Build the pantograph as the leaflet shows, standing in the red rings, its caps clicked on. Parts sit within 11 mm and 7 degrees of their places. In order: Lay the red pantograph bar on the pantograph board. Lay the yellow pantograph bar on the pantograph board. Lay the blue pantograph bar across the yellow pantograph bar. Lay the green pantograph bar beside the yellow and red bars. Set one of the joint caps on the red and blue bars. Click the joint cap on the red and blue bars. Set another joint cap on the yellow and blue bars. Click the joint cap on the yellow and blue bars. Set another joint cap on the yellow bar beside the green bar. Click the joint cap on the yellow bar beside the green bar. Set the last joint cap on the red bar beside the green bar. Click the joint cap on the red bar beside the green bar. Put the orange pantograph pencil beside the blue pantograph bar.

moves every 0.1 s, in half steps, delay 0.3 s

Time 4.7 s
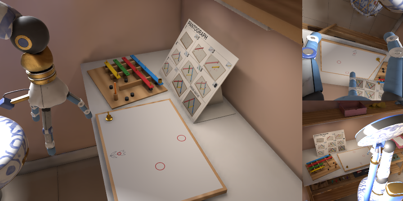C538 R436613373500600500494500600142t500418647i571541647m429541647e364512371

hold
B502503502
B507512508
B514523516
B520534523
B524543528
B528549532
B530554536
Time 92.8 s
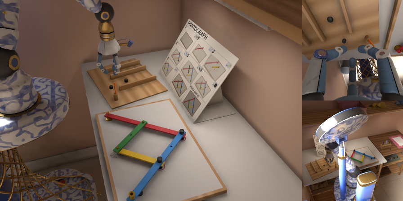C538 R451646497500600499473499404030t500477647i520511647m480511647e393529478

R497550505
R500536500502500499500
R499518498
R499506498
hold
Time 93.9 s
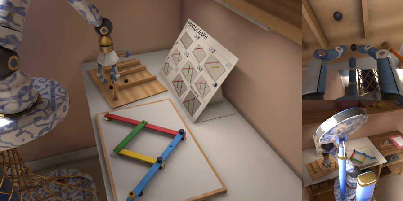C538 R448661502500600500476500403030t500477647i520511647m480511647e399537486

R500518500
hold
R500502500
hold
Rt500505500i496498500m505497500
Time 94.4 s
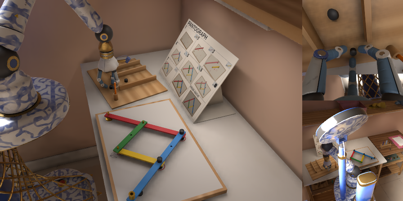C538 R448668501500600500476500403030t500477647i520511647m480511647e402540488

hold
Rt500505500i495498500m505497500
Rt500505500i495497500m505497500
Rt500505500i496497500m505497500
Rt500505500i495497500m505497500
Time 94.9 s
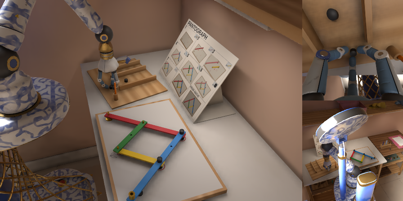C538 R448668501500600500476500403022t500481647i517510647m484509647e402540488

Rt500501499i499499499m502499499
Rt500504498i494497497m506497497
Rt500507496i490495494m510495494
Rt500509496i488493493m512493493
hold
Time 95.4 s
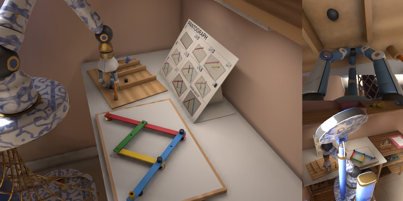C538 R448668501500600500476500403014t500486647i514508647m487507647e402540488

hold
R500478500i489494494m512494494
R500452500
R501430496500498500500
R501418489500496500500
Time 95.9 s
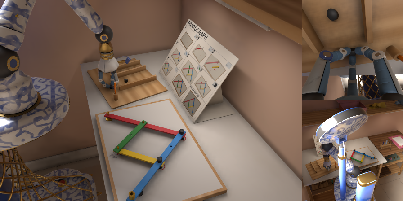C538 R448666501500600500476500403012t500486646i513507646m488506647e401539487

R506414476498490501500
R510420458498484501500
R512438437498474501500
R516458419498466501500
R518480412499464502500
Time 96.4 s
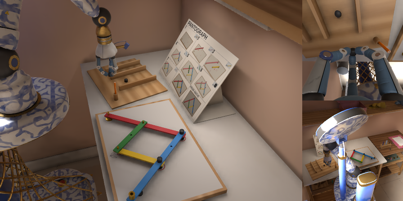C538 R449645496500600500483500401012t500486646i513507646m488506647e393527476

R518496410499464502500
R518502410498464501500
R518504410500462500500
R518504410500462500500
R518506410498464501500
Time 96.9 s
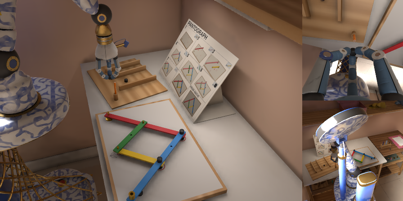C538 R453640473500600500516500401012t500486646i513507646m488506647e397520461

R518506412498464501500
R518508412498464501500
R518508412500464500500
R516510413500464500500
R518510412498462499500
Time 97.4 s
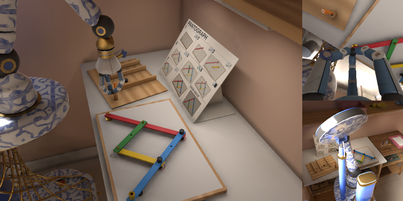C538 R458642448499600500549501413012t500486646i513507646m488506647e404519451

R518512412498462499500
R518512412500462500500
R516514413500464500500
R516514413498464501500
R516516413498464501500e541518466
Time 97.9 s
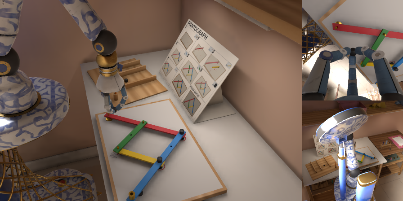C538 R463644427500600500574500432012t500486646i513507646m488506647e411520444

R516518419500466500500e538520465
R514522428499470498500
R509524450498478499500
R505522472498488501500
R503512489
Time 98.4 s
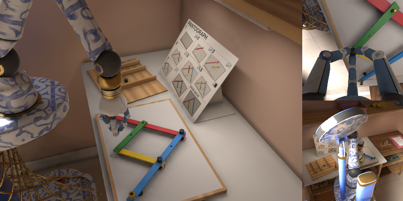C538 R468650402500600501593500462012t500486646i513507646m488506647e423526431

Rm512495493
hold
hold
R498510501
R498518499
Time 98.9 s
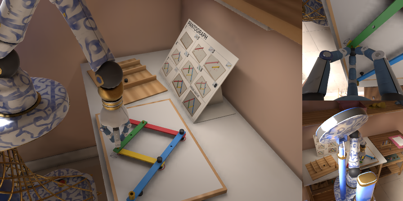C538 R468653398500600500594500467012t500486646i513507646m488506646e426528429

R498518499
R498514499
R498514499
R500514500
hold
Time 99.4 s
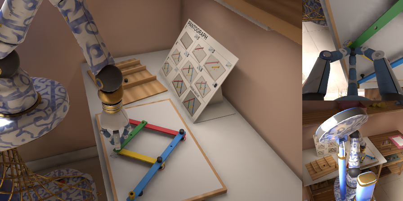C538 R468656398500600500594500467012t500487646i513507646m488506646e428530428

hold
R500500500
hold
Rt500506497i492496496m509496496
Rt500502499i497498499m503499499
Rt500499500i501500500m499500500
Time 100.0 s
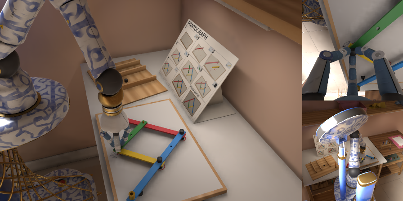C538 R468658398500600500594500467012t500486646i513507646m488506646e430531427

Rt500499500i501501500m499501500
Rt500498500i501501500m499501500
Rt500498500i502501500m498501500
Rt500496500i503502500m497502500
Rm497502500
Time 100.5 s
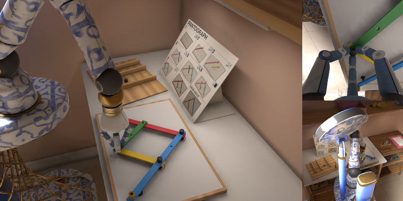C538 R468658398500600500594500467017t500484647i515508647m486508647e430531427

Ri501501500
hold
R500498500
R500490500
R500484500
R498482501
R498486501
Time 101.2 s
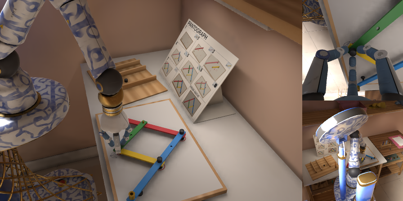C538 R468658398500600500594500467023t500481647i517510647m483510647e429530428

R500492500
hold
hold
Rt500503500i497499500m503498500
Rt500505500i495497500m505497500
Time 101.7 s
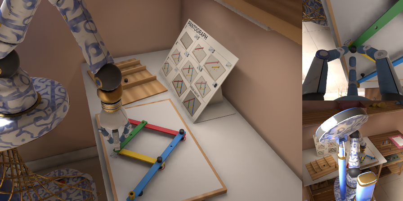C538 R468655398500600500594500467023t500481647i517510647m483510647e427529428

Rt500505500m505497500
Rt500505500i495497500m505497500
Rt500505500i495497500m505497500
Rt500505500i495497500m505497500
Rt500505500i495497499m506497499
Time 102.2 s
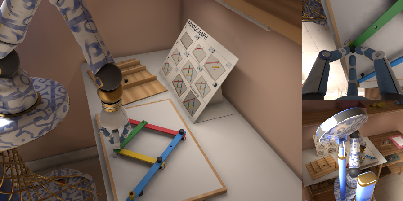C538 R468655398500600500594500467013t500485647i513507647m488507647e427529428

Rt500505500i495497499m505497499
Rt500505500i495497500
R500506500t500504498i494497497m506497497
R500512500t500505497i494496496m507496496
R500514500t500505497i494496496m508495496
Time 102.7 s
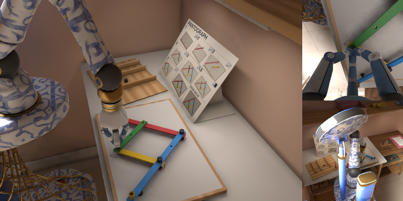C538 R468655398500600500594500467000t500492647i507504647m493504648e427529428

R499518502502498499500i493497497
R497522503t500508496i490495495m510495495
R496524501501500502500
R497526503
hold
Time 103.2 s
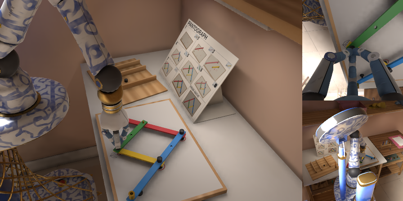C538 R468656398501600500595499468000t500492647i507503647m494503647e428529427

hold
R497502503t500505497i492497496m508496496
R498476509t500497499i500501499m500501499
R502450532500502500500t500487500i510506500m490506500
R508438562t500485500i513508500m486508500
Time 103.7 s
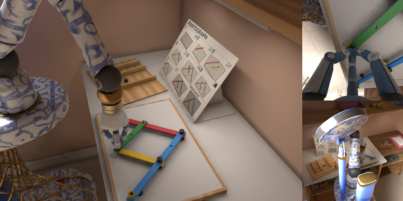C538 R468656398500600500595500468000t500493647i507504647m494503647e428529428

R515458587500504500500m488507500
R519482603
R517496609500504500500
R513502612500506500500
R511506611
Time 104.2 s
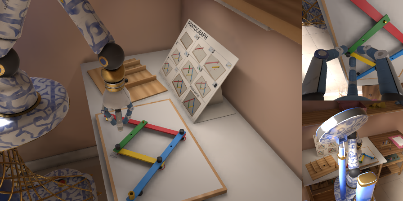C538 R471645416500600500594500465028t500477647i519511647m481511647e419524438

R509508611502504499500
R505510612502506499500
R501510612
R499512612502504499500
R496514611502504499500e493518558
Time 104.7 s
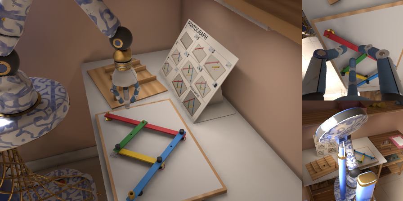C538 R473646443500600499592499461030t500477647i520512647m480511647e417525448

R492514610502504499500
R490514608500504500500
R485516607500506500500
R483518606502506499500
R479518609502504499500
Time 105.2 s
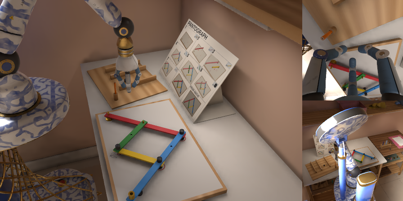C538 R472650474500600499590500457030t500477647i520512647m480511647e416529464

R478520605502504499500
R479524599502504499500
R481524586502504499500
R487526559
R492524533
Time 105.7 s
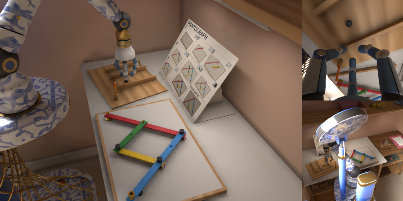C538 R466656506500600499588500453030t500477647i520512647m480511647e412539481

R495514514
R499504504
hold
hold
hold
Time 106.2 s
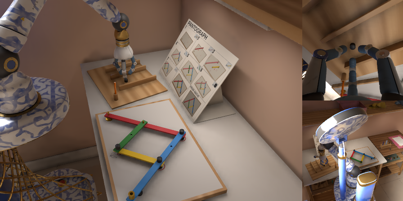C538 R464661515500600500588500452030t500477647i520512647m480511647e412543486

hold
R499512498
R498522499
R498526501
R498524501
R500520500
R500518500
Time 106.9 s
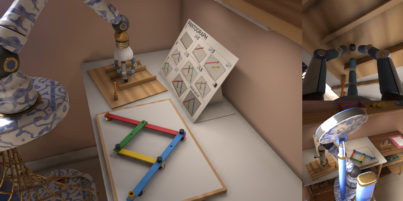C538 R464664515500600500588500452030t500477647i520512647m480511647e413545487

R500510500
hold
hold
Rt500505500i495497500m504498500
R500500500
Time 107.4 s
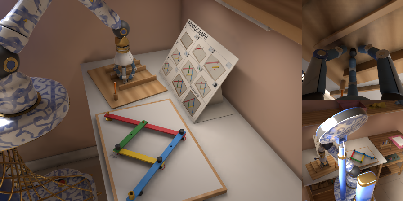C538 R464668515500600500588500452030t500477647i520512647m480511647e414547488

Rt500505500i495497500m504498500
Rt500505500i495497500m504497500
Rt500505500i495497500m504497500
Rt500505500i495497500m504497500
Rt500501499i498499499m501500499
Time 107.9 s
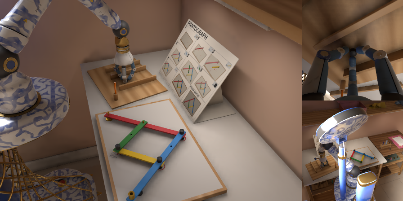C538 R464668515500600500588500452020t500482647i515509647m484509647e414547488

Rt500503498i495497497m505497497
Rt500507496i491494494m509495495
Rt500509496i488493493m512494494
Ri489494494
hold
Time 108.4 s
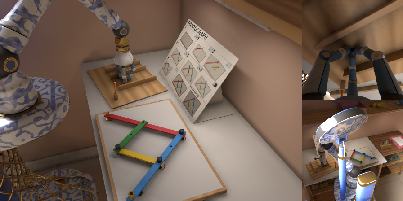C538 R464668515500600500588500452014t500485646i512507647m486508646e414547488

Rm510493494
hold
hold
R501478496
R503456489
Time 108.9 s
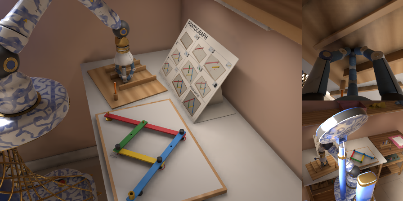C538 R464668515500600500588500452012t500486646i511506646m487507646e414547488

R511448462
R517450433
R525460415
R529472405
R529480401
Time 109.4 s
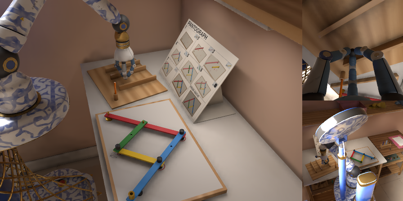C538 R466658507500600500588500452012t500486646i511506646m487507646e413540481

R528484402
R528484402
R528486402e517490462
R529490399
R529490399
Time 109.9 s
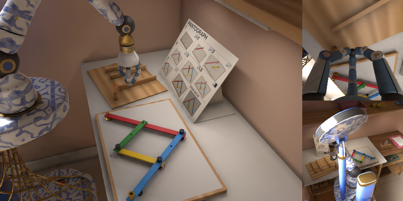C538 R473653483500600501588500452012t500486646i511506646m487507646e416533470

R528492402
R528494402
R529496401
R529498401i489496494m509493495
R527502408
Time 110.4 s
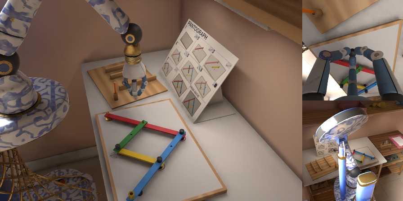C538 R482650453500600501588500452012t500486646i511506646m487507646e423531456

R523508417
R516514444
R509516471
R503510489
hold
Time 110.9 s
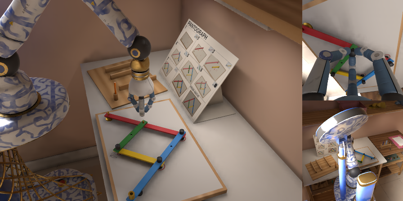C538 R488651431500600501588500452012t500486646i510507646m486507646e430533447

Ri491494495m511494495
R501500502
R501502502
R499510502
R495516505
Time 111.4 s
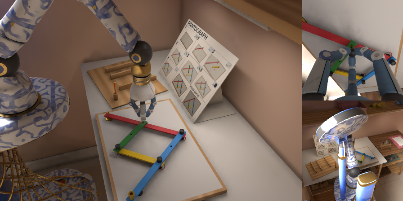C538 R489653429500600500588500452012t500486646i511507646m486507646e432534445

R497516505
R499514502
R500514500
R500514500
hold
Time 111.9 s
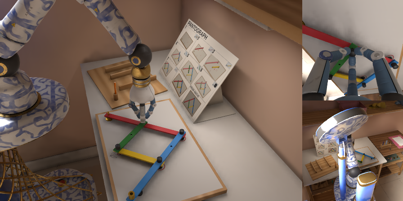C538 R488656430500600500588500452012t500486646i511506646m486507646e434536446

R499510498
hold
hold
R498500501
R498492501
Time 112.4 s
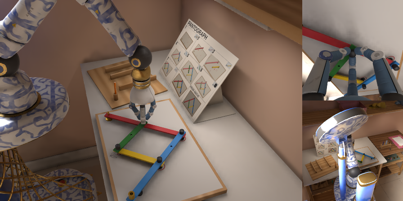C538 R489657430501600500588500452012t500486646i512507646m487507646e434536446

R498488499
R500486500
Rm511495494
R500496500
hold
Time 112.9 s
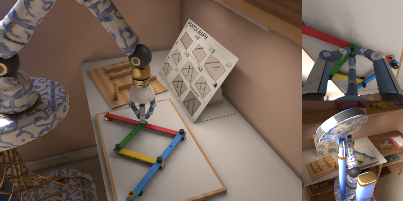C538 R488656430500600500588500452012t500486646i511507646m487506646e433536446

hold
R499506498
R499514498
R499516498
R500514500
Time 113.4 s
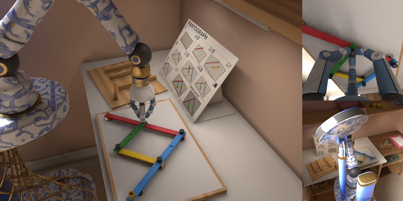C538 R488655430500600500588500452012t500486646i511507646m487507646e433535446

R498508501t500509496i491493495m510495495
R498504501
hold
R500500500
Rt500506497i492495496m508496496
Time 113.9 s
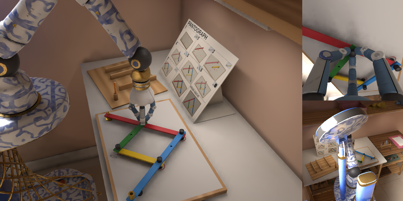C538 R488658430500600500588500452012t500486646i512506646m487507646e435537445

Rt500502499i497498499m503499499
Rt500499500i501500500m499500500
Rt500499500i501501500m499500500
Rt500498500i501501500m498500500
Rt500498500i502501500m498501500
